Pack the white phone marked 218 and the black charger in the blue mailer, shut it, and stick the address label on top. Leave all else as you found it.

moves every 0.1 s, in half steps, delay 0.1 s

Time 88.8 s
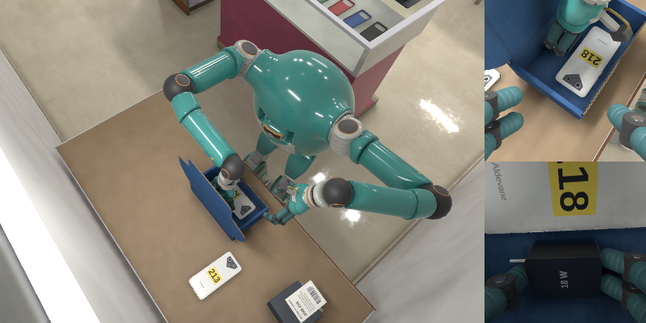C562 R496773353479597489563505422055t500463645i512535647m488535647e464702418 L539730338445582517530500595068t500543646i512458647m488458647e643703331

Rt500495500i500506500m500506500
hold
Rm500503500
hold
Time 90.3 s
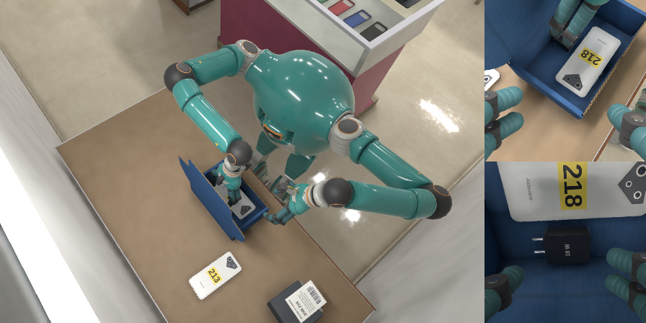C562 R500754356479597489563505422066t500458645i512541647m488541647e466692421 L539730338445582517530500595068t500543646i512458647m488458647e643703331

R501482501
hold
hold
hold
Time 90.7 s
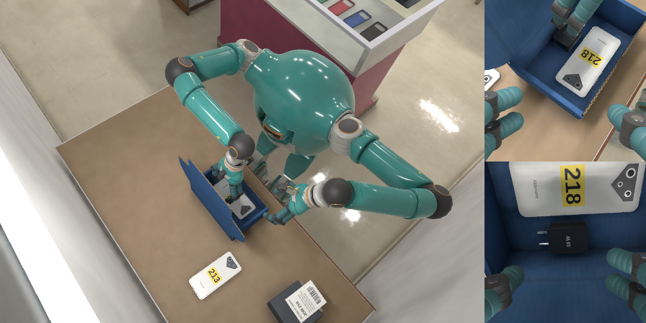C562 R501749357479597489563505422066t500458645i512541647m488541647e467689422 L539730338445582517530500595068t500543646i512458647m488458647e643702331

B498498499
B492492495
B483484491
B476476487
B472472485
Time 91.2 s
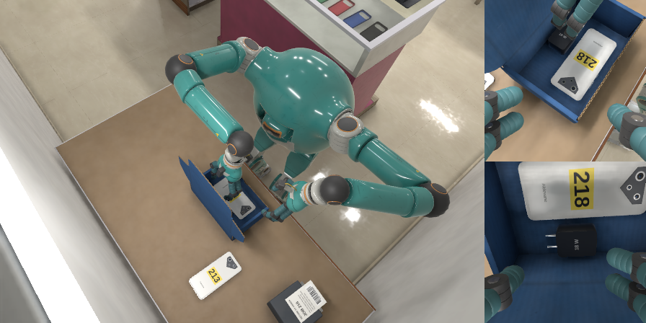C562 R499749362479597490562505421066t500458645i512541647m488541647e467689428 L537731342445582518531500595068t500543646i512458647m488458647e641702335

B472471485
B475475487
B481481490
B489489494
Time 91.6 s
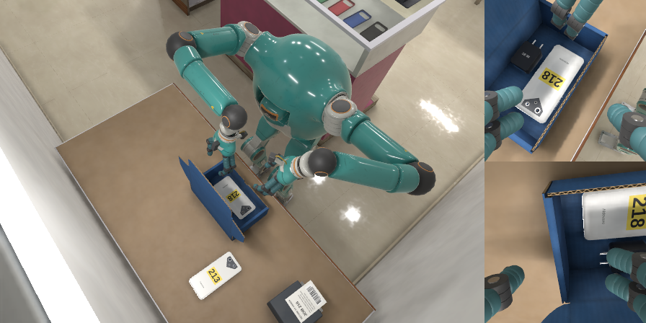C562 R495748383478597490558505419066t500458645i512541647m488541647e465689449 L532730362446582520535500594068t500543646i512458647m488458647e636702349

hold
hold
hold
hold
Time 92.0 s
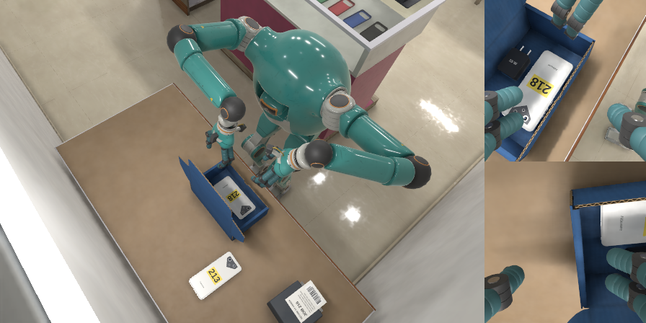C562 R494749387478597491557505418066t500458645i512541647m488541647e465689455 L531730366447582521536500593068t500543646i512458647m488458647e634702352

hold
hold
hold
R492498500494510497500t500504500i500497500m500497500 L502502483501502501500t500497500i500503500m500503500
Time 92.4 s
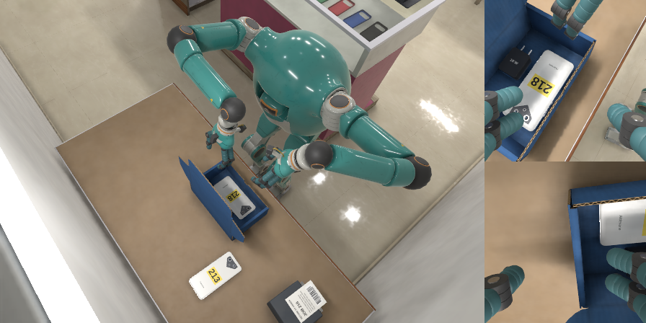C562 R494749387478597491557505418066t500458645i512541647m488541647e465689454 L531730366446582521536500593068t500543646i512458647m488458647e634702352

R483492504487522491500t500512500i500488500m500488500 L504502466t500488500i500512500m500512500
R469488507475540483500t500512500 L507504439503504506500i500512500m500512500
R457484509466554475500t500512500i500488500m500488500 L510506412505506507500t500488500i500512500m500512500
R448480510463564466500t500512500i500488500m500488500e444508579 L513508393506506508500t500488500i500512500m500512500
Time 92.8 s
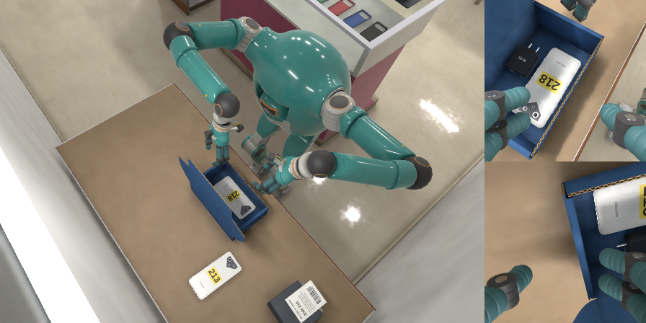C562 R491747388483597484543493410049t500467645i512533647m488533647e460689460 L532731359445580523538500592051t500535646i512466647m488466647e636703353

R445478510466566461500t500502500i500498500m500498500e449510583 L512510389505508510500t500497500i500502500m500502500
R445480510467566456500t500506499i500495499m500495499e453516584 L507510391505508510500t500489497i500509498m500509498
R447480508468566452500t500503500i500495500m500496500e459522584 L500510392505508510500t500495500i500505500m500505500
R446482505472564448500t500505499i500496499m500495499e466526577 L487514399505508510500t500489497i500508498m500508498
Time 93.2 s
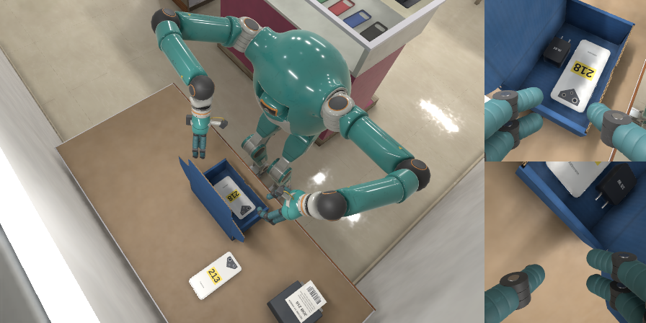C562 R480743389497593463490463408033t500475645i512525647m488525647e449692478 L534732335441575529543499590034t500526645i512475646m488475646e634705351

R448484501477562444500t500501500i500498500m500498500 L473516405503506508500t500500501i500501501m500501501
R449484494479560440500t500502500i500498500m500498500 L459514414503506508500t500495499i500504499m500504499
R450490487480556439500t500507498i500495499m500495499 L451518429503506508500t500489496i500509497m500509497
R454492480484552437500t500501500i500499500m500499500 L458514451502504507500t500502501i500500501m500500501
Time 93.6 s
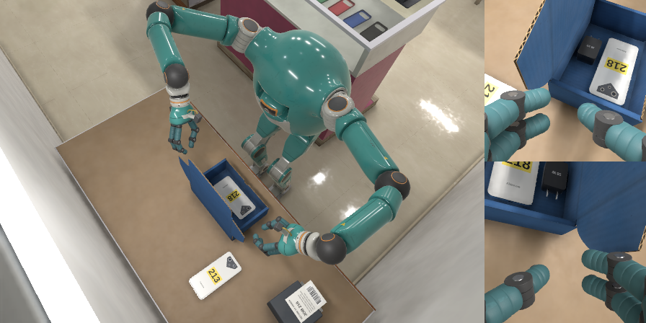C562 R469739389512583445435465433025t500479645i512521646m488521646e442698492 L529735315438570536549499587021t500519644i512480646m488480646e619711343

R459494477487546440500t500505499i500496499m500495499 L470508470t500506502
R472494480491532454500t500496502i500502501m500502501e494518513 L485502487500500503500
R482496487494520471500
R493498493496510486500t500496501i500502501
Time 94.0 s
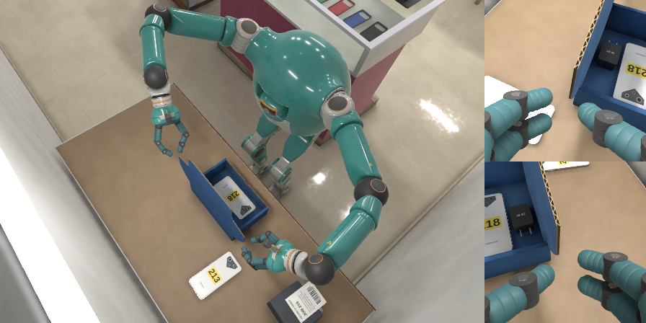C562 R461737384524569432408495462018t500483644i512518646m488517646e439704497 L522737307436567538551500586021t500520645i512481647m488481647e607714341

Li500499500m500499500
R500500500500500500500
hold
hold
R506502497 L496500502
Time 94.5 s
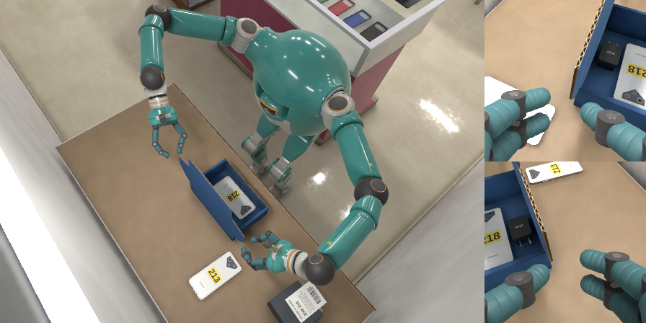C562 R460737383525567430406500466024t500479645i512520647m488520647e439705498 L522737307436567538551500586024t500521645i512480647m488480647e607714341

R511502494 L492498506
R519504488 L485498516
R525504482501500501500 L481498521499500499500
R526502475 L479500524
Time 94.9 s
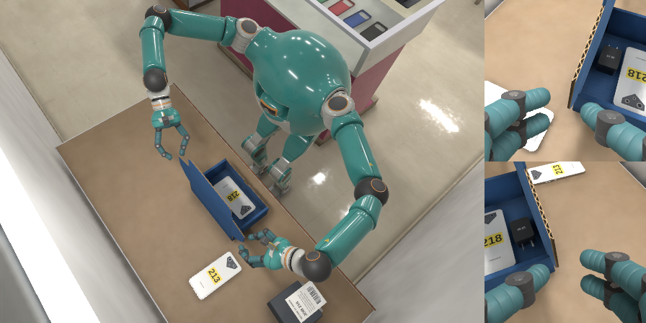C562 R463737381525567430406500466024t500479645i512520647m488520647e439705496 L520736309436567538551500586024t500521645i512480647m488480647e607714341

R523502472t500504500i500496500m500496500 L477500525t500496500i500505500m500505500
R519502476t500505500i500495500m500495500e503500484 L483500522t500495500i500506500m500506500e503492503
R513500482i500495500m500495500e505494483 L487500518t500495500
R508498488t500505500i500495500m500495500 L491498510t500495500i500506500m500506500
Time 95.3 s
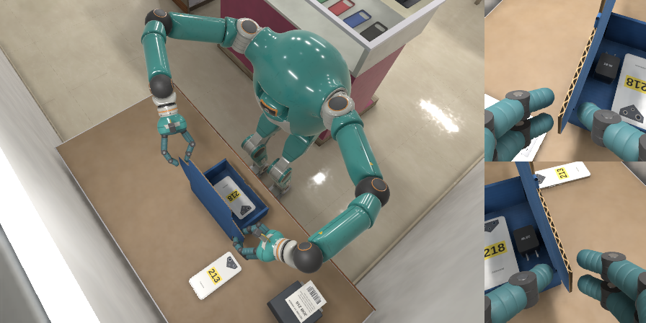C562 R467738376525567430406500466017t500482645i512517647m488517647e440704490 L516737314436567537551500586016t500517645i512484647m488484647e608713341

R505498494t500505500i500495500m500495500 L495498506t500495500i500506500m500506500
R503504497i500495500m500495500 Lt500495500i500506500m500506500
Rt500505500i500495500m500494500 Lt500495500i500506500m500506500
R500500500t500505500i500495500m500494500 Lt500495500i500506500m500506500
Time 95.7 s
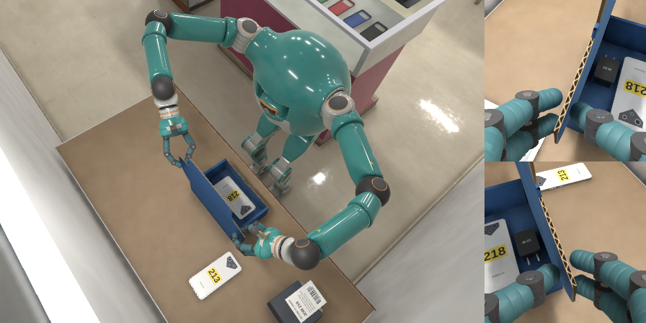C562 R468738374525567430406500466007t500487645i512511647m488512647e441703488 L515736315436567538551500586005t500512646i512490647m488490647e608712341

Rt500505500i500495500m500494500 Lt500498499i500502499m500503499
R501500501500502500500t500501500i500499500m500498499 Lt500495497i500503498m500505497
R504500501500508500500t500503498i500498499m500495497 L503500503500494500500t500492496i500504497m500508496
R509500502500514500500t500506497i500497498m500493496 L505500507500486500500t500492496
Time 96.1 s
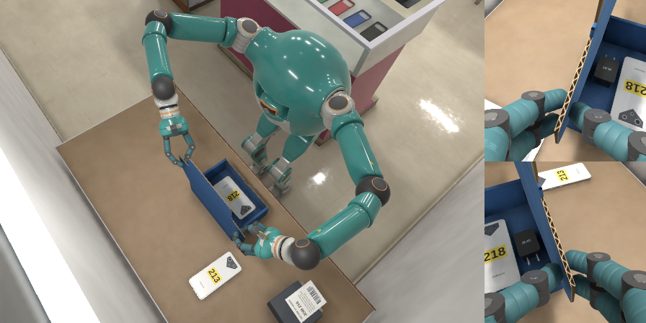C562 R469738375524567430405500468002t500490646i512507647m488510648e441703489 L515736316436567537550500586001t500511645i512495646m488491647e608712341

R516500506501526501500t500508496i500495497m500491496 L511500512499472499500t500492496i500504498m500508496
R523500510503538500500 L515500519499462499500t500492497
R530500511500542500500 L518500525499458501500m500509496
R534500510499544499500t500507497i500497499m500490496 L516500528499456501500t500493497i500503499m500510496
